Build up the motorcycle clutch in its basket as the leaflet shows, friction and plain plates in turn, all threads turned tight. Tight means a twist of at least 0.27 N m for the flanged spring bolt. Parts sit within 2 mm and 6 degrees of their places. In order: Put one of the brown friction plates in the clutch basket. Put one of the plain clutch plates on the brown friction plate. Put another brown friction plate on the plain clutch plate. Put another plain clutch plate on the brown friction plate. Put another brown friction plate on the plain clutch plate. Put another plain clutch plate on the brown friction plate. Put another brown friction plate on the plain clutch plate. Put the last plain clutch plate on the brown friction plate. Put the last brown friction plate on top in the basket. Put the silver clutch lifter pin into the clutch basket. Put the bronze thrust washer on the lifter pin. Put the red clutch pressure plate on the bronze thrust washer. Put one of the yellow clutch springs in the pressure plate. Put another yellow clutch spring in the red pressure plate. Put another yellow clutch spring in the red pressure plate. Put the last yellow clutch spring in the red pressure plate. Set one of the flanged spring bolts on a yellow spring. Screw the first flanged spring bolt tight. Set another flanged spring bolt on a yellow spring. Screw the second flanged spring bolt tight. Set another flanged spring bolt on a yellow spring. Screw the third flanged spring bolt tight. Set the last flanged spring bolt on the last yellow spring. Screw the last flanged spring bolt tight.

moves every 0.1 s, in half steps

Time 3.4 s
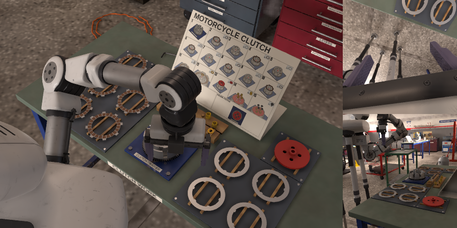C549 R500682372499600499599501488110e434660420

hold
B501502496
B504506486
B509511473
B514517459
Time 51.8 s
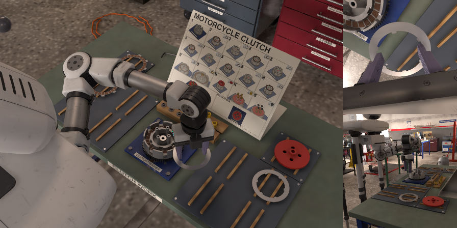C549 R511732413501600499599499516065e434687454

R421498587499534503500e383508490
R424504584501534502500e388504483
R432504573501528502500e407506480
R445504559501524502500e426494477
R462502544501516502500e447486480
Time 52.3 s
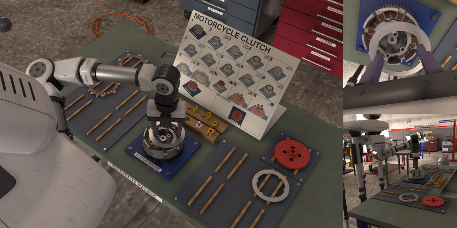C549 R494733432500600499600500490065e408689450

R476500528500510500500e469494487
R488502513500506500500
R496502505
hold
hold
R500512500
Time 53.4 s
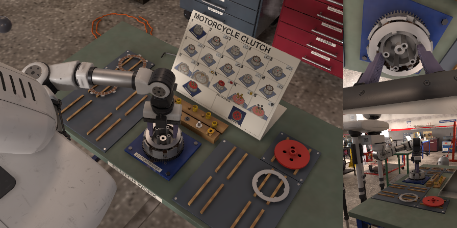C549 R492740434500600499599500487065e403692449

R500514500
R500508500
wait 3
R500500500500500500495
hold
hold
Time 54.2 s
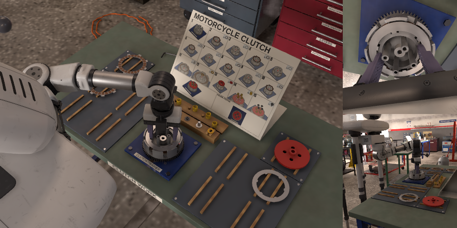C549 R492743434500600499599500487065e403693449

hold
hold
hold
hold
hold
R500476500
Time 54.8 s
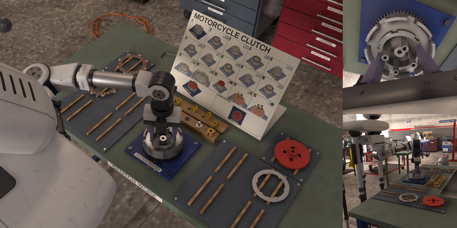C549 R492742434500600499599500487060e403693449

R500452500
R500440500
R497446504
R481468525498492501500
R460490550498482501500
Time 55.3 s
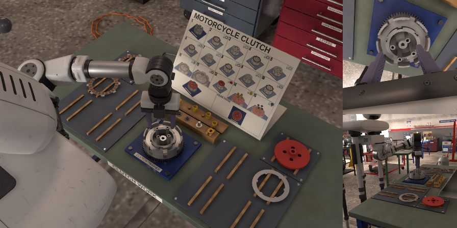C549 R489730438500600498600500491060e402687447

R442500572500474500500e434492468
R432504586500468500500e432476459
R428508593500466500500e437486460
R427514594501466502500
R427520591501468502500
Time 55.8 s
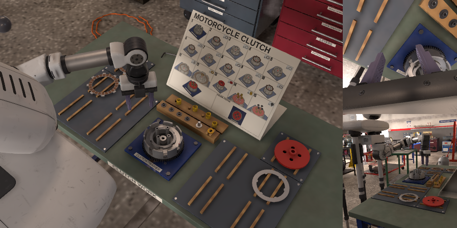C549 R472733461500600498598500519060e387686438

R427520591501468502500
R426520589501466502500
R427520591503466501500
R429522590503466501500
R429522590501466502500
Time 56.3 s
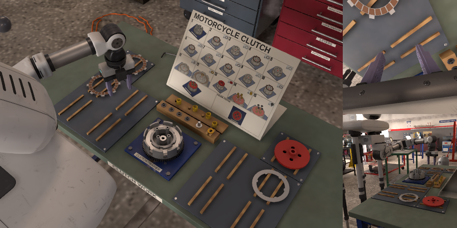C549 R453738484500600499588500548060e380690434

R429520590501466502500
R428520588501468502500
R434526583503470501500
R445532573502472499500
R465536547500478500500
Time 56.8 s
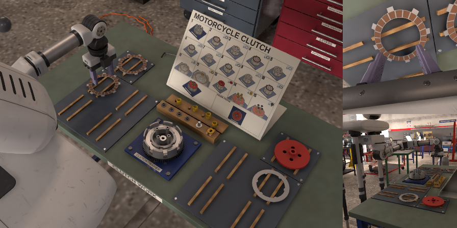C549 R436745506501600498571501571060e380693436

R484534522501486502500
R497520508
R501506502503498501500
R502500499
hold
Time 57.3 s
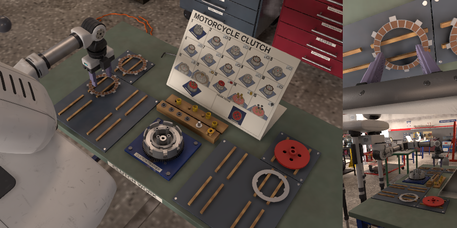C549 R435748507500600499568501574060e381695436

R500502500
R503510501
R504520500
R504524500
R502522499
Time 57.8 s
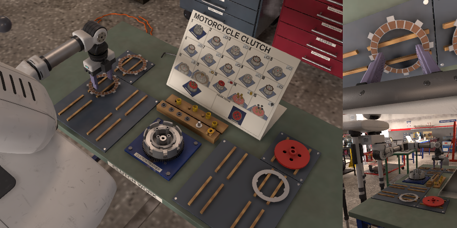C549 R435752507500600499568501574060e381697437

R500516500
R500510500499500498509
R500506500
R500502500500500500500
hold
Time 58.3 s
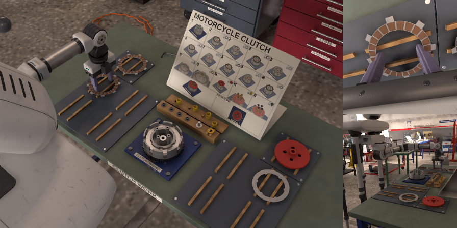C549 R435754507500600499568500574066e380698437

hold
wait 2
R500496500
R500490500
R500480500
R501472497
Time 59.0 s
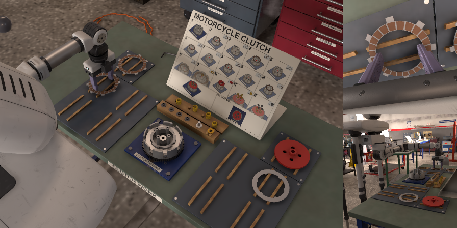C549 R435752507500600499568501574066e381697437

R512464485500506500500
R527460468500512500500
R544464446500518500500
R558470428500522500500
R564472418499524498500
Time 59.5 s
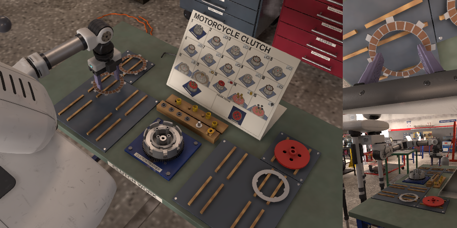C549 R444743496500600499576500565066e379692435

R566474417499524498500
R566474417500524500500
R566474417500524500500
R567472416499524498500
R567474416497524499500
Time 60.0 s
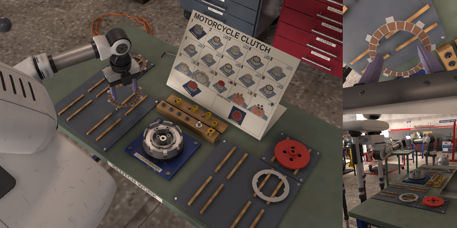C549 R461736474500600500588500547066e381688435

R567476416497524499500
R566478417500524500500
R567486416500524500500
R566496414499524498500
R566502417497522499500
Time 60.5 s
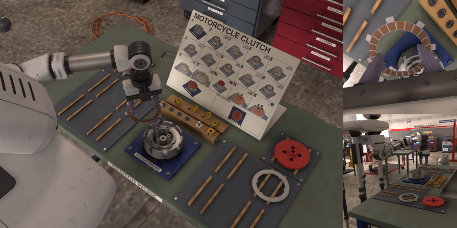C549 R478732452500600500597500526066e390684440

R561502422497522499500
R555502432499520498500
R543504444500516500500
R529504460500510500500
R519502475499506498500
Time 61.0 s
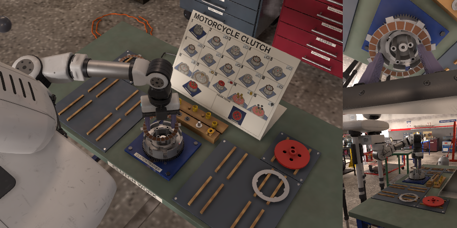C549 R491733436500600500599500511066e401682445

R510500488
hold
hold
hold
R498510501
R500520500499500503500
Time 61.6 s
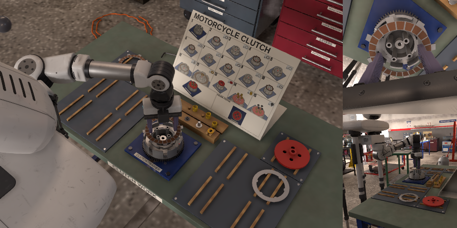C549 R492734434501600499600500510066e402682446

R499526498
R500526500
R498526501
R500522500
R500516500
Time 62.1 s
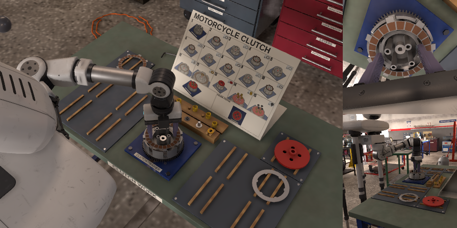C549 R492740434499600499600501510066e403685447

R500512500
R500508500
R500506500
hold
hold
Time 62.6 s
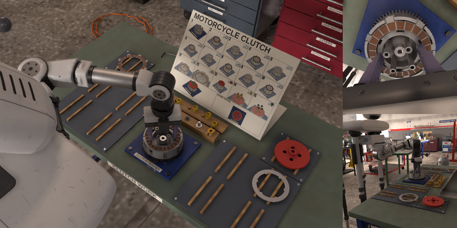C549 R492743434499600499600501510066e403686447

R500500500500500500496
hold
hold
hold
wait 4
R500476500
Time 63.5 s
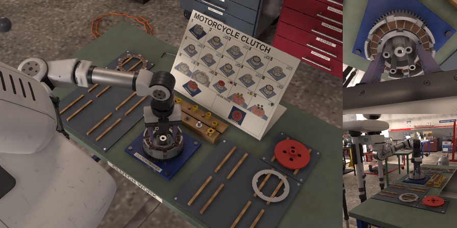C549 R492743434499600499600501510062e403686447

R500452500
R500442500
R504446498500502500500
R529466487500508500500
R557488475500516500500
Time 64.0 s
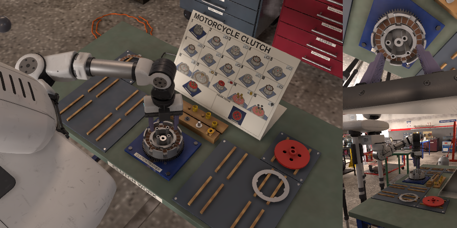C549 R494730433500600499600500507062e405680447

R584502462500524500500
R598504454500530500500
R605510451500532500500
R605514451500530500500
R604518449501530497500
